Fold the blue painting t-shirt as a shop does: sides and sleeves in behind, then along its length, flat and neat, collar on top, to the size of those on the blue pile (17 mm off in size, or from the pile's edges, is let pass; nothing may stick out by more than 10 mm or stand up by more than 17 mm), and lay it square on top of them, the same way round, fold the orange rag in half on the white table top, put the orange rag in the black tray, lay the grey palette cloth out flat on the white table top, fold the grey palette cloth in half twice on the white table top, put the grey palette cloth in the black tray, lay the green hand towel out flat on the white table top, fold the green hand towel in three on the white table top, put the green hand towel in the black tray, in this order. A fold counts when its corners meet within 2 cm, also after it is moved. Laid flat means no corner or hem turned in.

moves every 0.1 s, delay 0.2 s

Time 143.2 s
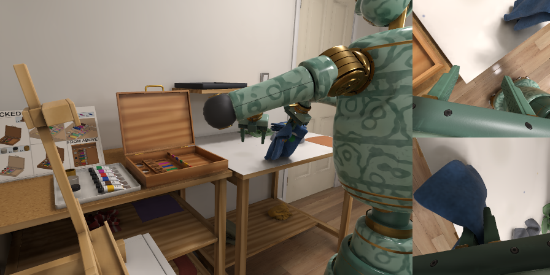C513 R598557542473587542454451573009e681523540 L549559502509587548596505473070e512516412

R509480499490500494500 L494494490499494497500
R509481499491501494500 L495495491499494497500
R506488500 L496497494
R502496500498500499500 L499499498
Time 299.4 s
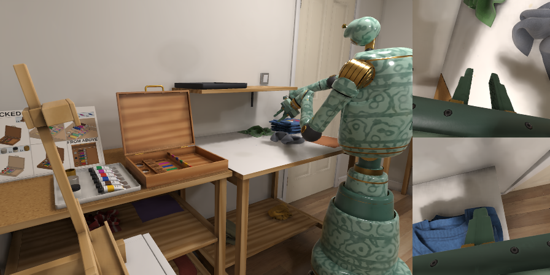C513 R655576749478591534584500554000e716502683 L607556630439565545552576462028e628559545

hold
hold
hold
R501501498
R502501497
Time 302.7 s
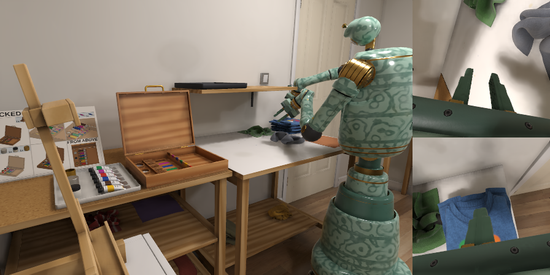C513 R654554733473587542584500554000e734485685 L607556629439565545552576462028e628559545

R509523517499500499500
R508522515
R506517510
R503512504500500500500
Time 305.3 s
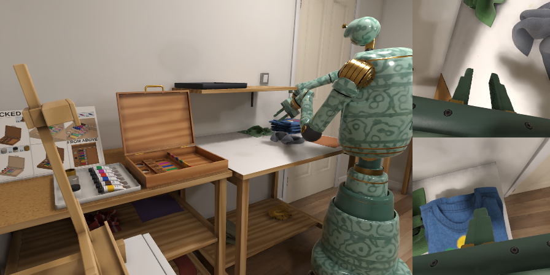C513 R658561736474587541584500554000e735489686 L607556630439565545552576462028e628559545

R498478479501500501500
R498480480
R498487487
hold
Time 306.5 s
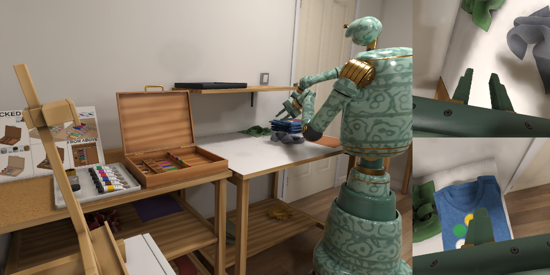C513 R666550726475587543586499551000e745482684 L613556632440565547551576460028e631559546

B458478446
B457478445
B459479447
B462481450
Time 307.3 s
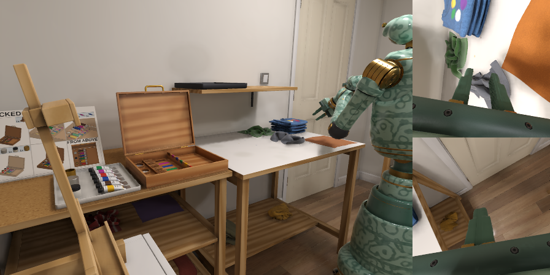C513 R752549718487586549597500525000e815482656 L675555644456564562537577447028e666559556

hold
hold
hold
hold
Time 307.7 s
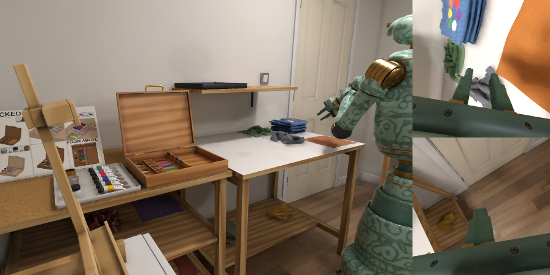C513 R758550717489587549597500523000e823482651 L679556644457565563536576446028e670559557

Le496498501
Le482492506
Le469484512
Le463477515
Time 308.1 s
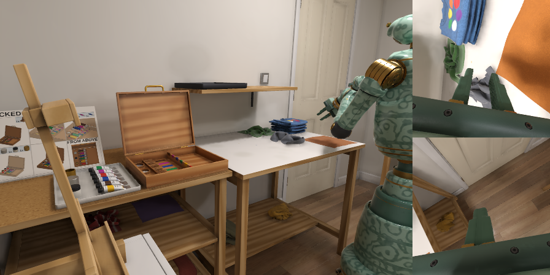C513 R758549717489587549597500523000e823482651 L679556644457564563536576447028e670558557

Le463472516
L499500499e465468516
Le468465517
Le471461519
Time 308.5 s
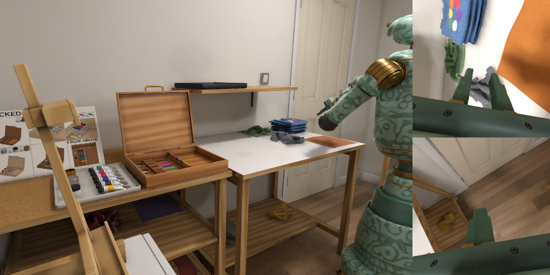C513 R758549717489587549597500523000e823482651 L679556644457564564536577447028e656550563

L500500500e475457519
Le478453520
L500500499e483450520
L499500499e488447519
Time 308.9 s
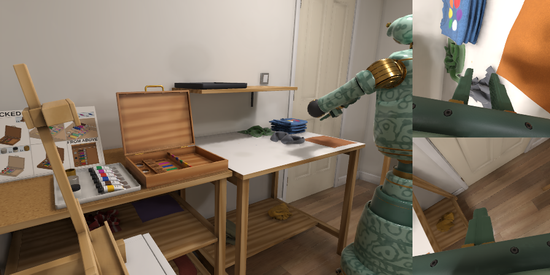C513 R758549717489587549597500523000e823482651 L679556644457564564536577447028e643533570

Le495444519
L500499499499500500500e501444518
L500499499e505453515
L499499500e504474508
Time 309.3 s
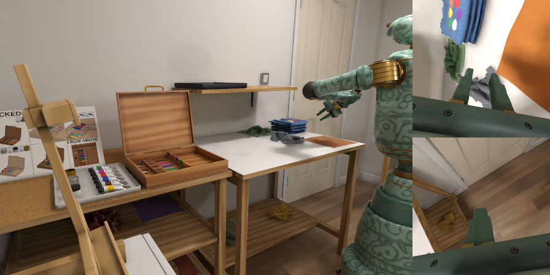C513 R758549717489587549597500523000e823482651 L679556644457564564536577447028e638511579

hold
hold
hold
R490502488498506503532 L499503500497500498504
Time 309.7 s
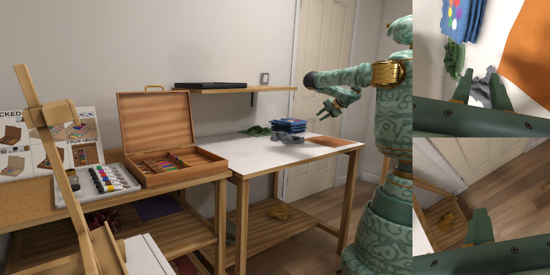C513 R758550717489587549597500523000e823482651 L679556644457564563536576446028e639498582

R479505476495512507500 L496507502494501496500
R473507471494515508500 L494508502492502495500
R472507471494515508500 L495508502492502495500
R474507472494515508500 L496508503492501495500
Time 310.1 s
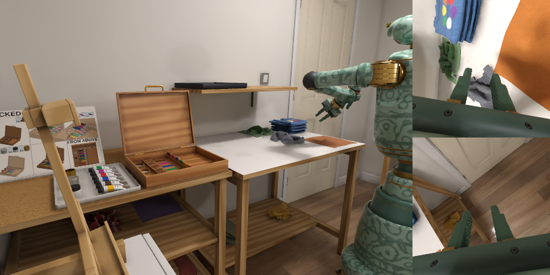C513 R753551711489588546599507511032e821482652 L678558645460570560538572442032e638499582

R475506472493515508500e483495505 L496507503492501495500
R474506471493515508500e481495505 L496507502492502495500
R474506472494515508500e481498505 L495507502493502495500
R474506472494515508500e482498504 L495507502493501495500
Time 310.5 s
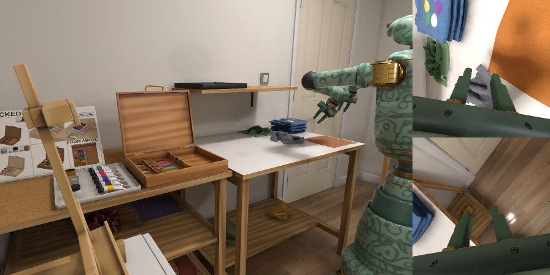C513 R742554699488591540598518487032e814481654 L676561646467579551542561433032e636499580

R474507473494515508500 L495508502492501495500
R474509477494515506500 L496507502492501495500
R475514480493515505500 L497509501492501495500
R475515483493516504500 L496508502493500496500
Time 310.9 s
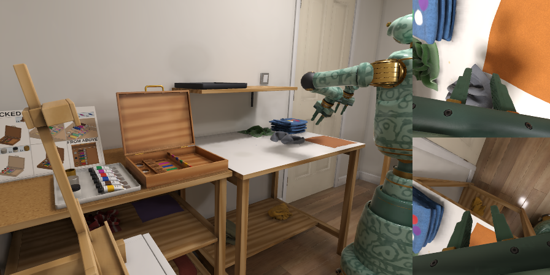C513 R731557687487593535590527464032e806480656 L674565647474587543544550425032e634499578

R476515484493516504500 L497507502493500496500
R476514484493515504500 L497507501493500496500
R476514484493515504500 L497507501493500496500
R475514484493516504500 L497508502493500496500
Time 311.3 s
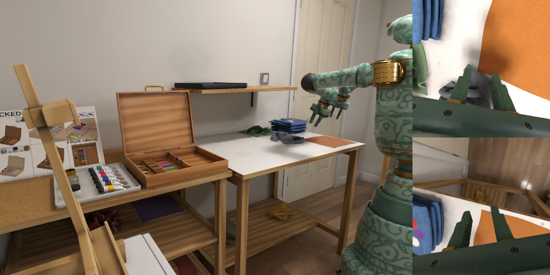C513 R720564680489595528577526442032e794482658 L672568648480592533547538420032e635501578

R475514483494516504500 L496508502493500496500
R476514484494516504500e474507498 L496507501493500496500
R478513485494514504500e476506497 L497506501494500496500
R486508490496509502500 L499504501496500497500
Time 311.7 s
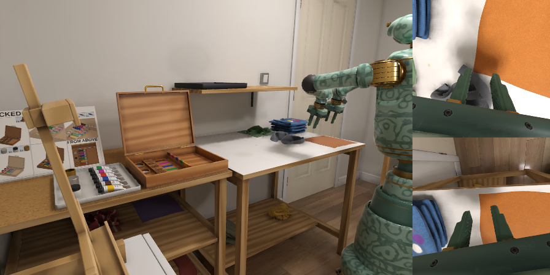C513 R709570673490597521559523423032e783486657 L670572649486596523549527417032e636503579

R495502496 L500500500
hold
hold
hold
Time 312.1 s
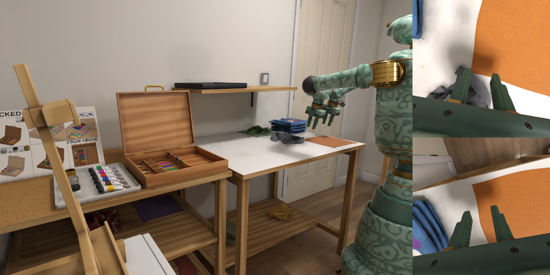C513 R704573669490598518550521416032e775488656 L670573649490598518550521416032e637504580

hold
hold
L500500499
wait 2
L500499499
hold
R500504501498500499497 L499503501498500499497
R499511505495500497500 L496512504495500497497
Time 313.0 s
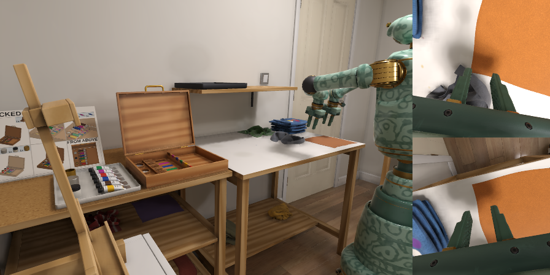C513 R704573669490598518550521416032e776488656 L670573649490598518550521416032e637504580

R497517508492500496500 L494518507492500495500
R497520509491500495500 L493519508491500495500
R498519509492500495500 L493518508491500495500
R498518508492500495500 L493518507492500495500
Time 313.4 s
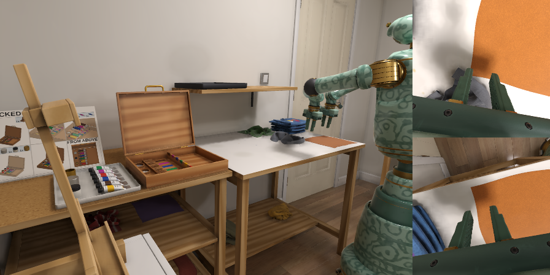C513 R704579672494599509551511414029e773492656 L668579651495599509551510414029e640507582

R498516505493500496500 L495515505494500496500
R499514502496500498500 L497513502496500498500
R500511500498500499500 L499511500
R501510500499500499500 L500510499499500500500
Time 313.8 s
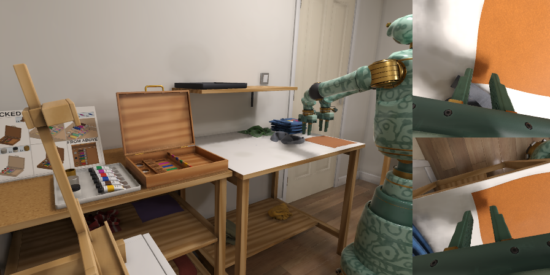C513 R702586675501600498551498414029e765501653 L665586654502600498551497414029e649513586

R500510499499500499500 L500510500499500499500
R500510500499500499500 L501510500499500499500
R500508500 L500508500499500500500
L500503500
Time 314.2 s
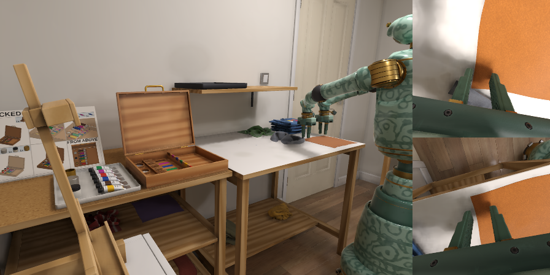C513 R703591675503600495551495414029e762506651 L665591654503600496551495414029e653515587

R500500499500500500500
hold
hold
R500501500 L500501500
R500503500 L500502500
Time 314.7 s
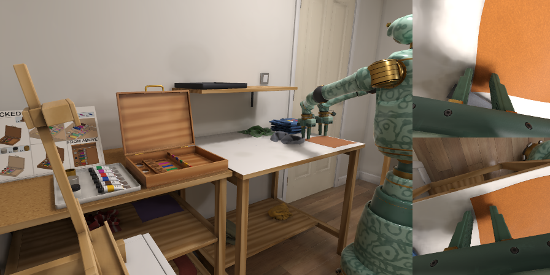C513 R702593675503600495551494414029e761508650 L665593654503600495551494414029e656517588

R500504500 L500503500
R501504500 L500503500
hold
hold
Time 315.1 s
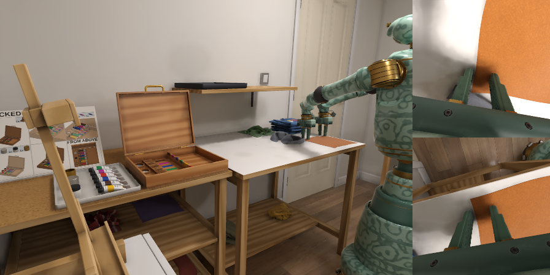C513 R702594675503600495551494414029e760509649 L665594654503600495551494414028e656517588

R500500500
hold
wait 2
R500501500502500501500 L500503500501500501500
R500501500504500502500 L500502499503500502500
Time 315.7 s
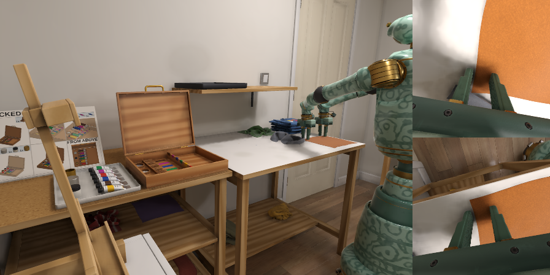C513 R703594675503600495551494414029e760509649 L665594654503600495551495414028e656517588

L501502499503500501503
hold
hold
R500501500500500501500 L501502499
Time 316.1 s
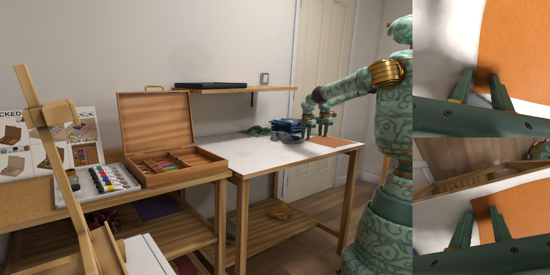C513 R703594675501600499551498414029e762508650 L665594654501600499551499414030e654517587

hold
hold
R501501499500500500497 L501502498500500500497
R501501498 L502502497
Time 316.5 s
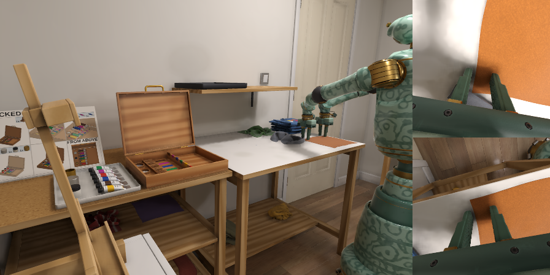C513 R703594675500600498551498414029e763508651 L665594654501600499551499414031e654517587

R501501498500500500497 L502502497500499500497
R502501497 L502502496
R502501497500500500497 L502502497500500500497
R502501496 L503502496
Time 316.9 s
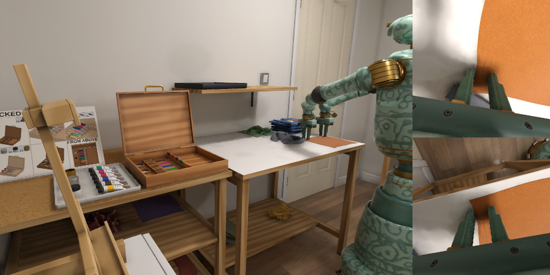C513 R703594674501600498551498414023e763508651 L665594654501600499551499414024e653517586

R502501497500500500497 L502502496500500500497
R502501496 L502502496
R502501496500500500497 L502502496499500500497
R502501497 L503502496
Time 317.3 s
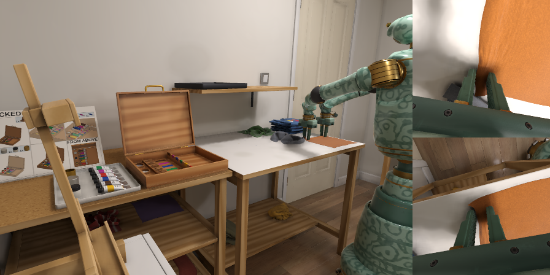C513 R703594673500600499551499414019e764507651 L666594653500600499551499414019e651517586

R502501498500500500497 L502502497500500499497
hold
R501501499500500500497 L501502498500500500497
hold
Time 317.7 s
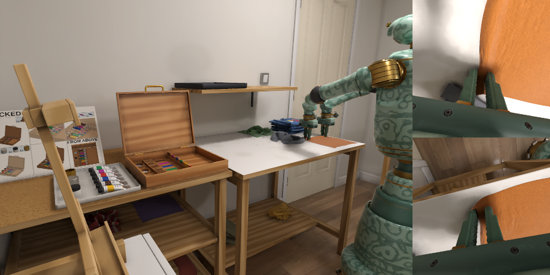C513 R704594672500600499551499414014e765507652 L666594652501600499551499414015e651517585

R500501500500500499497 L500502499500501500497
hold
R500501499500500500497 L500502499500500500497
hold
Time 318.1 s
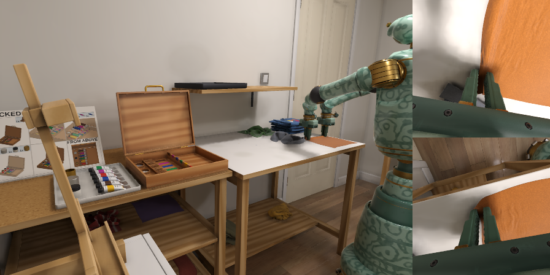C513 R704594672501600499551499414010e765507652 L667594652501600499551499414012e650517585

R500502500499500500497 L500502499499500500497
hold
R501502500500500500500 L500502500500500500497
hold
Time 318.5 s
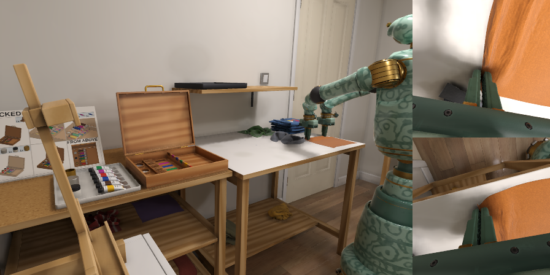C513 R704594672501600498551498414002e765507652 L667594651501600498551498414005e650517585

hold
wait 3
R502495497501500500500e502491503 L501497497501500501500e493494499
R503489495 L502491495502500501500
R503484494502500501500 L502486493502500501500
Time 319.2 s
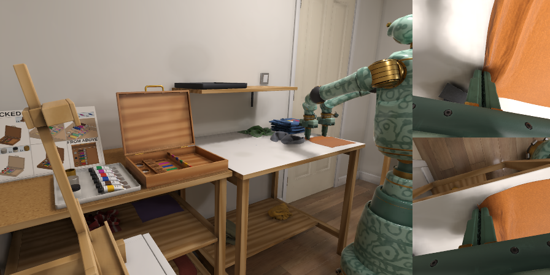C513 R704594672500600499551499414002e765507652 L667594651501600499551498414003e650517585

R503483494502500501500 L503484492501500501500
R504483495502500501500 L503484493501500502500
R504485494502500501500 L503486493502500502500
R505486491503500502500 L504486490503500502500
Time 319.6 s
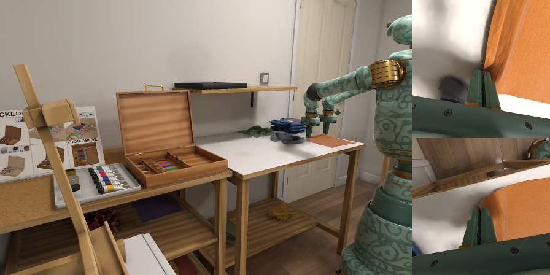C513 R705589670499600501551502414002e769501654 L668588649500600502551502414003e645513583

R507487488504500502500 L507487487503500502500
R509487487504500502500 L508487486503500502500
R509487487504500502500 L507488486503500502500
R508487487504500502500 L507488486504500502500
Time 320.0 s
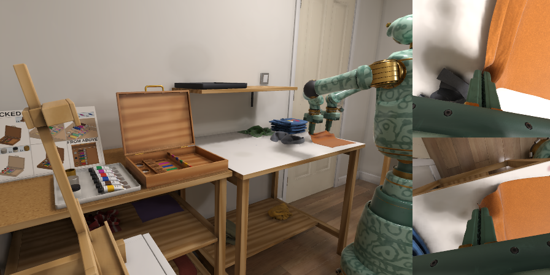C513 R707583667496600506551507414002e774495656 L670583645497600506551507414003e639509581

R508488486504500502500 L508488486504500503500
R509491484504500502500e508486501 L509492484504500503500
R511495483505500503500 L510495482505500503500
R511498482506500503500 L511497482506500504500
